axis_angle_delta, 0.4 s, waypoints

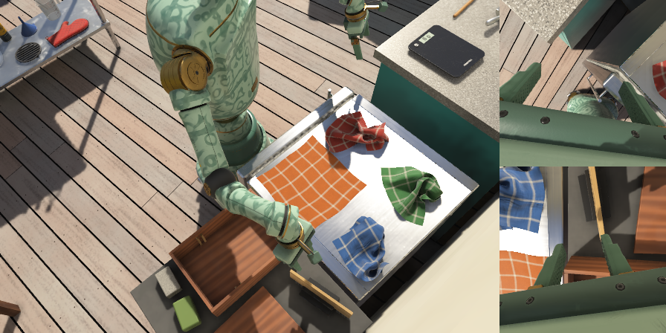R 485 -557 150, 27 -6 -96, -28 -96 -2, 50. L 476 248 142, 30 0 -95, 0 -100 1, 110. Base. Camera 546 -834 1177, -25 42 -87, 94 33 -10

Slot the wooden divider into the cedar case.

right position: 0.2 -4.6 0.1; rotation: -0.33 0.17 -0.93 1.9
left position: 0.0 0.0 0.0
base: 0.0 0.0 0.0
